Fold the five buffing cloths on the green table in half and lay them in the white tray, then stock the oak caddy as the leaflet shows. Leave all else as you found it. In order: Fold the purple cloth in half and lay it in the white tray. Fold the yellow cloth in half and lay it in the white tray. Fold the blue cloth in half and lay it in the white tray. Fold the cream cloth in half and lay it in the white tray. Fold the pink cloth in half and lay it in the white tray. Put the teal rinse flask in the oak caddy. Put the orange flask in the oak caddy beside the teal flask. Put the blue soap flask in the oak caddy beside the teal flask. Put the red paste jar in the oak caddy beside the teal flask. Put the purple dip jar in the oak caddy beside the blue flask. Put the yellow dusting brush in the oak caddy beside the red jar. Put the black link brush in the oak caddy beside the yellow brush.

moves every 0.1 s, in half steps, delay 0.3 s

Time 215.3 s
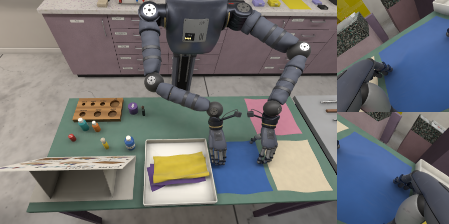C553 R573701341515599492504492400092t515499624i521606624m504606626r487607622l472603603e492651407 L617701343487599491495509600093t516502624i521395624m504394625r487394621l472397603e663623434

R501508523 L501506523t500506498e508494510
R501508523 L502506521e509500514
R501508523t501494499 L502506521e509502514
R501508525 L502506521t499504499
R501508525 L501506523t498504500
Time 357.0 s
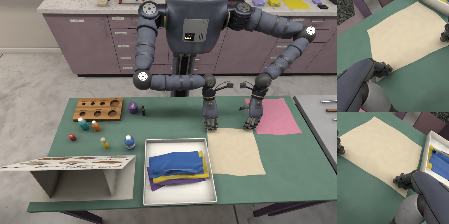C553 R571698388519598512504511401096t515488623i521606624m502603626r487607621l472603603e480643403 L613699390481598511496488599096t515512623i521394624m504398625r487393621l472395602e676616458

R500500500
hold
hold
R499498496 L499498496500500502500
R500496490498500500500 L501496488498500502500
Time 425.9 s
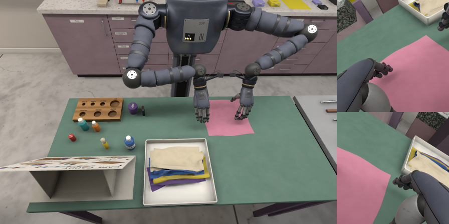C553 R560689394518598505504504400096t515488623i521604625m504606626r488607622l472605602e469642404 L603693401481598506496493600096t515512623i521395624m504393625r488393622l472396602e677613458

R525520506 L520512494
R520516504500500500500 L515512497
R509512504 L509510498
R505508503 L504506499498500500500
R502504500
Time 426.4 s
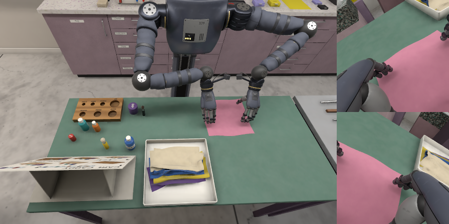C553 R569694396519598506504505400096t515488623i521604625m504606626r488607622l472605602e479646404 L611695398481598505496494600096t515512623i521395624m504393625r488393622l472396602e678613464

L500500500
hold
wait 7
R502508500 L502506500500498500500
R506514499500498500500e504498499 L503514503
R506518501 L503518503
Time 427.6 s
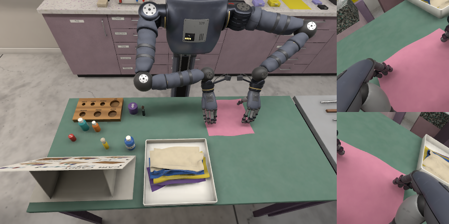C553 R570696396519598506504505400096t515488623i521604625m504606626r488607622l472605602e480648405 L612696398481598504496495600096t515512623i521395624m504393625r488393622l472396602e679613465

R502516500 L502518502
R500514502 L500514502
R500512502 L500512502
R499508504 L499508504
R499506506 L501506506
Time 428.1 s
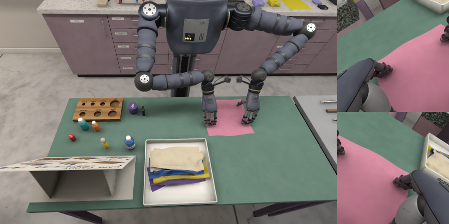C553 R571700396518598506505505400096t515488623i521604625m504606626r488607622l472605602e481648405 L612700399481598504495495600096t515512623i521395624m504393625r488393622l472396602e678614464

R500506508m500499500 L500506508m500501501
R499504512 L499506512m500502501
R500504516 L499504516m500503501
R500504518m500495501 L500504518m500506502
R500502518 L500504518m500507502
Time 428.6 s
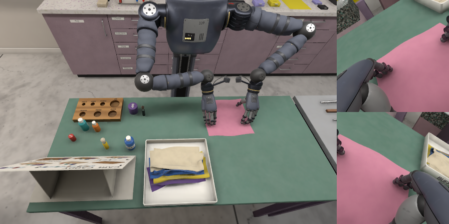C553 R571701397519598505505504400096t515488623i521604625m504609624r488607622l472605602e481649406 L612701400481598503495496600096t515512623i521395624m504390624r488393622l472396602e678614465

R500502516m500493502 L498504518m499508502
R499502514m500493502 L499504516m499509502
R499502512m499492502 L499504512m499510502
R500500508m499492502 L500500508m499510502
R501496506 L501498506m499510502
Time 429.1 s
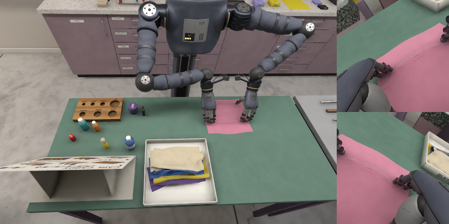C553 R571701401519598505505504400096t515487623i521604625m504610624r488607622l472605602e482650406 L612701403481598503495496600096t515512623i521395624m504389625r488393622l472396602e679614467

R499492504m499493501 L501496504m499508501
R500492500 L500494502
Rm500501499 Lm500502500
R500498500m501504499 Lm501495499
Rm501505499 L500498500m501494499
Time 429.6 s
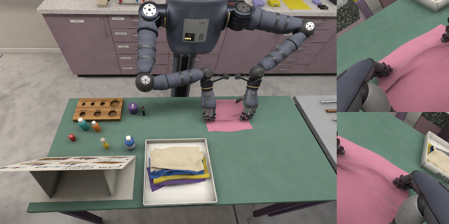C553 R571699402518598506505505400096t515487623i521604625m504602626r488607622l472605602e482651407 L612700405481598504495495600096t515512623i521395624m503399626r488393622l472396602e679614469

Lm500494499
hold
Lm500499500
hold
hold
hold
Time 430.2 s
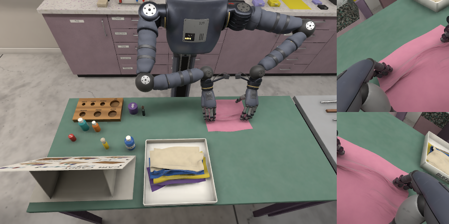C553 R571699402518598506505505400096t515488623i521604625m504606625r488607622l472605602e482650406 L612699405481598504495495600096t515512623i521395624m504394625r488393622l472396602e679614469

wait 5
R500498492502500500500 L499500494502500500500
R500498484504500501500e497488493 L499500485504500501500
R501502478506500499500 L500502484504500501500
R500506480 L501504486504498499500
R500508490502500500500 L500506492
R500508498 L500508498502500500500
R501506496 L501508496m500497500
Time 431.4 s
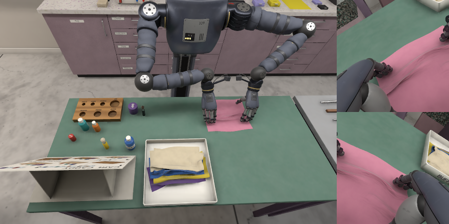C553 R571699399518598509505508400096t515488623i521604625m504606625r488607622l472605602e481649406 L612700402481598507495492600096t515512623i521395624m504394625r488393622l472396602e679614467

R500506490 L502508490m500497500
R500506484 L501508484m500496500e498494483
R500506480 L501508478m500493499
R502506474m499505500 L502508474m500490499
R500506471m499507500 L502508474m500489499
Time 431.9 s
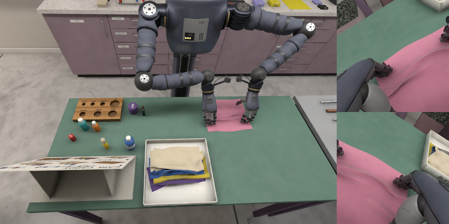C553 R571700397518598509505508400096t515488623i521604625m504603625r488607622l472605602e481649406 L612700400481598507494492600096t515512623i521395624m504399626r488393622l472396602e678614465

R500506473m499509500 L504508474m500489499
R499506475 L503508476m499488499
R499506477m499510499 L503508478m499487499
R498506479m499510499 L502508480
R499502485e497490495 L503502486m499488498
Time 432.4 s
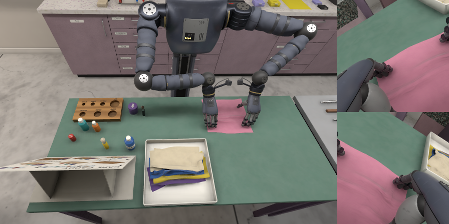C553 R572700392518598509505508400096t515488623i521604625m504602626r488607622l472605602e481648405 L612700395481598507494492600096t515512623i521395624m505397625r488393622l472396602e677613460

R499496494m499508499 L501498494502500500500
R498490508500500500500 L499492506500500500500
R499486524496500499500m500497500 L498486520498500500500m500506501
R498490538m501494500 L499490533496500499500m500509502
R498498545496500499500 L498498536496500501500
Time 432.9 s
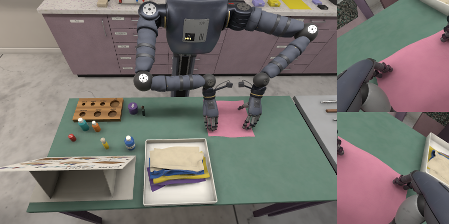C553 R572699389518598509505508400096t515488623i521604625m503613625r488607622l472605602e480646404 L613700392481598507494492599096t515512623i521395624m504385624r488393622l472396602e677613458

R500506537m501497500 L499506531
R500512529 L499512522
R499514516 L499514514
R498514508 L498514508
R499510504 L499510504
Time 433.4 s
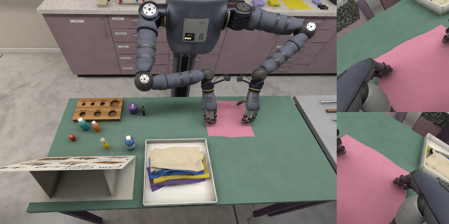C553 R571698398519598506505505400096t515487623i521604625m504607625r488607622l472605602e481649406 L612699400481598504494494600096t515512623i521395624m504393626r488393622l472396602e678613465

R501506506e503496497 L501508506
R500504508m499499501e503496497 L500508508m501502500
R500504510m499497501 L499506512
R499504514 L499506516m500505501
R499504516m499494502 L499504516
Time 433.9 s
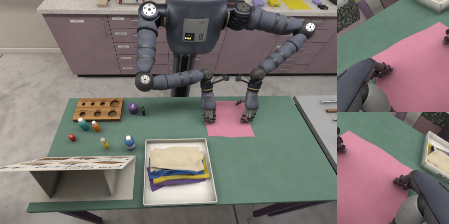C553 R571701401519598505505504400096t515488623i521604625m505609624r488607622l472605602e481650406 L612700401481598503494496600096t515512623i521395624m504391625r488393622l472396602e679614466

R500502516m499492502 L499504516502500500500m499507502
R501502515 L499504514m499508502
R500504510m499491502 L500504510
R500504508 L500504508m499508502
R499500506m500491502 L500502508
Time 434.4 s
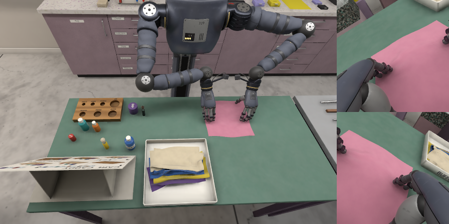C553 R571700404519598505505504400096t515488623i521604625m504610625r488607622l472605602e482651407 L612701404481598503495496600096t515512623i521395624m504390624r488393622l472396602e679614468

R499496504m500491502 L501498506m499508502
R500494502m500492501 L499494504m500508501
R500492500 L500494500
R500494500m500501499 L500496500m500502500
Rm500505499 Lm500496499
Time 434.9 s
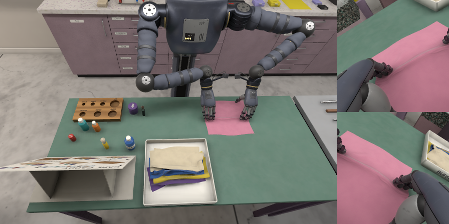C553 R571700405519598506505505400096t515487623i521604625m504602626r488607622l472605602e482651407 L612700406481598503495496600096t515512623i521395624m504396626r488393622l472396602e679614469

Rm500506499 Lm500494499
hold
hold
hold
hold
